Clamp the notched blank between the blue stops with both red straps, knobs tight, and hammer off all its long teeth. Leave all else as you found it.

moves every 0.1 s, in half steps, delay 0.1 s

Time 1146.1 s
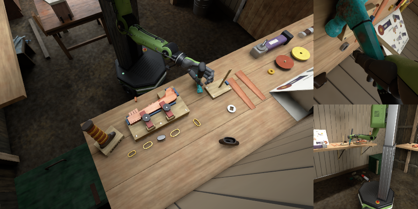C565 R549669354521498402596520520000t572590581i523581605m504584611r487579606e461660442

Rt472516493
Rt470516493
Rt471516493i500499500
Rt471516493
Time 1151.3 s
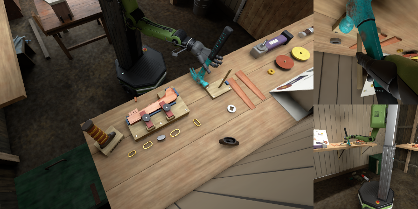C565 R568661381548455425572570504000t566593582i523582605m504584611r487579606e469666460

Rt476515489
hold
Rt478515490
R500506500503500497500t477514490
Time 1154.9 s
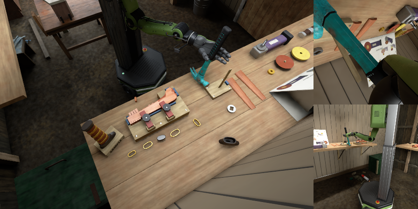C565 R567657379535482408588541525096t515488623i521605624m504606625r487607622e471665457

R503484499513502494500
R502480501513502494500
R504476501511502493500
R504474501510502495500
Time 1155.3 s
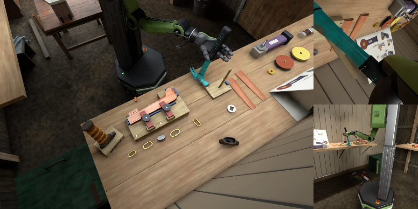C565 R567653378533489406590534527096t515488623i521605624m504606625r487607622e472664456

R504476501508502496500
R504486501
hold
R500500500
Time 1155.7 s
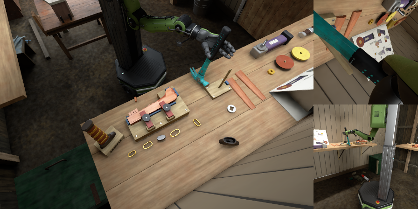C565 R568650378532492406591532528096t515488623i521605624m504606625r487607622e474663456

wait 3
R499500497
R500500496
hold
hold
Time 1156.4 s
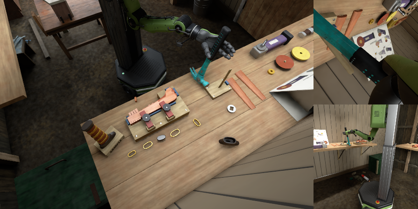C565 R568650378532492405591532528096t515488623i521605624m504606625r487607622e473663455

hold
R503500499
R506500496499500502500
hold
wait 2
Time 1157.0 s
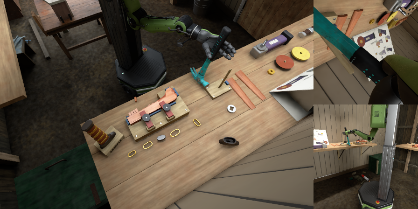C565 R568650377532492405590533527096t515488623i521605624m504606625r487607622e474663455

Rt505503501i500503499m500501500
Rt534524502i501512494m500509499r500503499
Rt556554489i503527484m500522494r499512495
Rt552579469i505532477m500535485r497527486
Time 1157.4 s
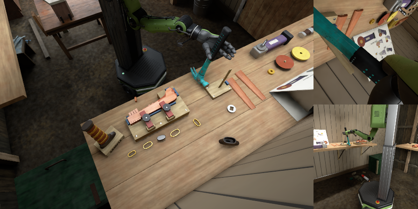C565 R568650377532492405590533527096t538501625i522612622m504612625r487609621e474663455

Rt515586454i504525480m500531484r496530480
Rt485563463i502511489m500520487r497520486
Rt477535480i501505495m500511490r498510491
R503508503503500499500t484523489i501494505m500504495
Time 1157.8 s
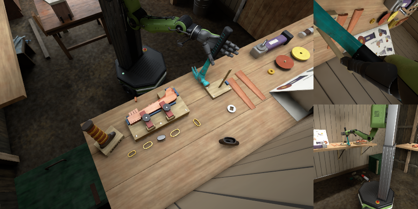C565 R568649377532490406590534527055t582575588i525640601m504649607r483641602e474663455

R506508502t484515497i499456520m500479514r500491507
Rt481500509i496414503m501421518r503445521
Rt475486516i497412461m501394480r506404496
Rt468482514i499447447m501421443r506413453
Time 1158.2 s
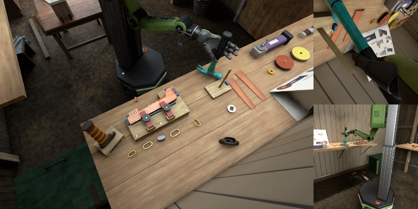C565 R569650377532491406590534527005t570585588i523593620m504619623r484623614e474663455

Rt472488506i500486464m501470446r502455442
Rt487493502i499500487r501491466
R499496497t495497500i499504490m500502485r501500483
Rt498498501i499504491m500502489r501501490
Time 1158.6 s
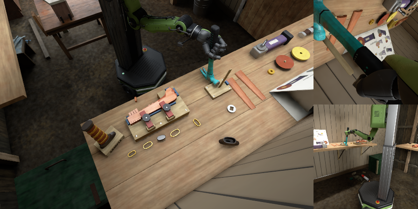C565 R568650378532493405590533528000t537567602i521538571m505539572r490537570e474663455

Rt498499500i499504491r501501489
R491498495499500502500t498498499i499505490m500502489r501501488
R481498493502502505500i500505490m500503488r501502488
R474496488504504506500t497500499i500506489r501502487
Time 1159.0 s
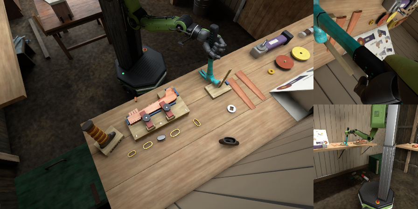C565 R568651378531495405590533528000t535564602i520538570m505539571r490536568e474663455

R472494489504504508500i501506489m501504487r501503487
R473496488505506508500i501507488r501503486
R474496484507506509500
R477496476508508507500t499502499m501505487r501504485
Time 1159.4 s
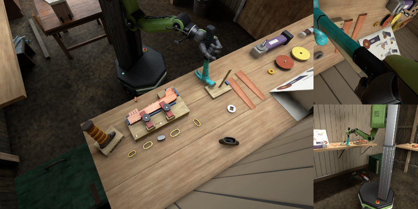C565 R562651375528501404589537526000t534564602i520538569m505539570r490536567e471663452

R479498471508508507500r501504484
R480500467508510507500m501506486
R480500467508510507500t499502499i501506488r501504483
R480498469506510507500
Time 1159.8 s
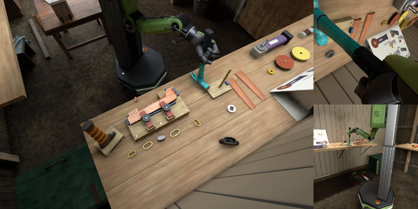C565 R557652368522507403588541523000t534564602i520538569m505539570r490536567e470660446

R481498471506508507500t499503499m501506485r501504482
R483498470505508504500
R485500471505508504500r501504481
R485498473505508504500t499503499m501506485
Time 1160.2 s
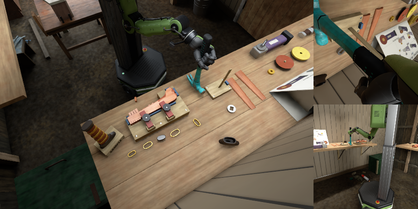C565 R553652361516510402588543519000t534564602i520538569m505539569r490535566e469658441

R485498473505508504500m501506484
R486498475503508503500t499504498
R486500475503506503500i500506488
R490498486
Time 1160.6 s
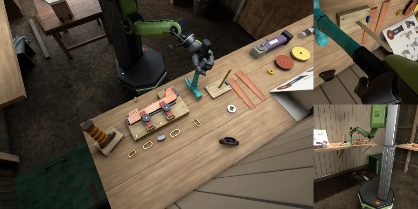C565 R549653355511512401588545515000t535564603i520538569m505539569r490535566e469656437

R498498495502502501500m502505483
Ri501506487
Rt499504497
Rm501505482
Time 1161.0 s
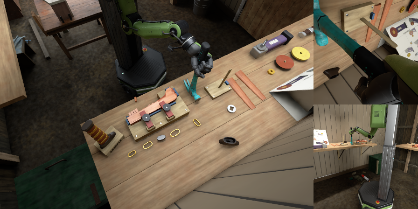C565 R548653353509513401588546514000t535565602i520538569m505539569r490535566e469655436

Rt498505497
R502496507
R503496510
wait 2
Ri500506487m502505481
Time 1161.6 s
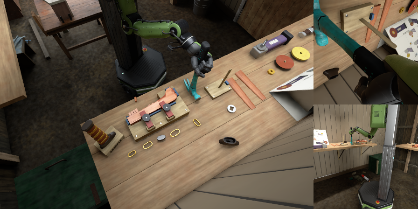C565 R548652353510513401588546514000t535565602i520538569m505538569r490535566e468655437

Rr500505481
R503498503502502501500e510510495
R507500492507506503500
R511504481512508507500t499505497
R511506483511506506500
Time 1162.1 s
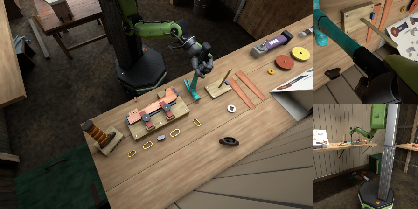C565 R549653351507516401588546514000t535565602i520538569m505538569r490535566e470656436

R506508496
hold
hold
Rt499506496
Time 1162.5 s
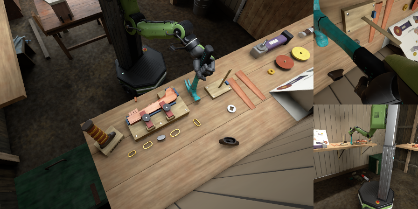C565 R550654350505518402587548514000t535565602i520538569m505538569r490535566e473654434

Rr501505481
Rt499500500i501502497m500500497r500501495
Rt499494506i500498507m500499501r500501496
Rt496478517i501505534m500501517r500499506
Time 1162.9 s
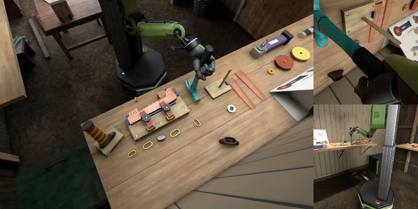C565 R550654350505519402587548514000t535562604i520537571m505538571r490535567e474654434

Rt489453523i502533554m500529547r499511536
Rt483439514i501562546m499561550r497548554
Rt484452504i500562519m499557532r498564544
Rt489470496i500534500m499539507r499553516
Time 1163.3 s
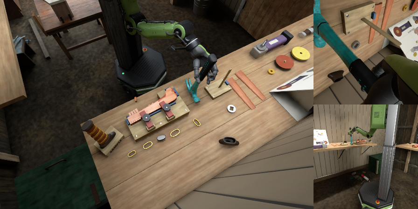C565 R550654350505519402587548514058t523508627i521582627m505579624r488562617e474654434

Rt495487497m500518500
R500500500t498494498i500505499r500514498
Rm500504500
Rr500505499
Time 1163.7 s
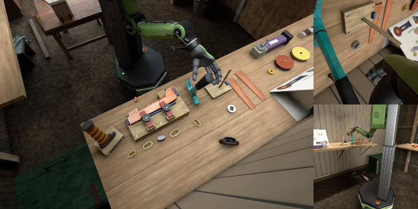C565 R550654350505519402587548514096t515488623i521605624m504606625r488606622e474654434

hold
hold
hold
hold
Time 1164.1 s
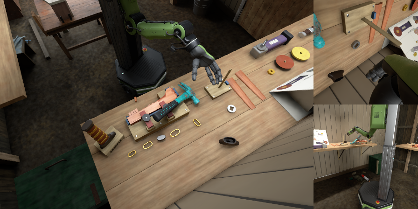C565 R550654350505519402587548514096t515488623i521604625m504607625r488607622e474654434

hold
hold
hold
hold
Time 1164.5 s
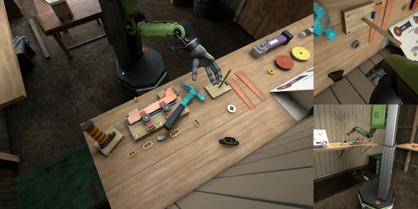C565 R550654350505519402587548514096t515488623i521604625m504607625r488607622e474654434

hold
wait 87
R479504488507510494500t500512502i500493501m500493500r500493500
R457508473511520487500t500517502i500488501m500488500r500488500
R433512458516528480500t500515501m500488500r500488500
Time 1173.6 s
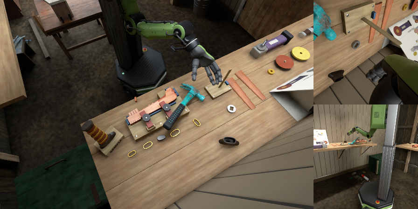C565 R548655349503521402588546513096t515491624i521602626m504605625r488605622e473654434

R418514450520536475500t500510500i500494499m500488500r500488500
R411510447521540472500t500509500i500493499m500488500r500488500
R412506450519540471500t500505500i500491500m500489500r500490500
R412506450516540470500t500504500i500492500m500495500r500495500
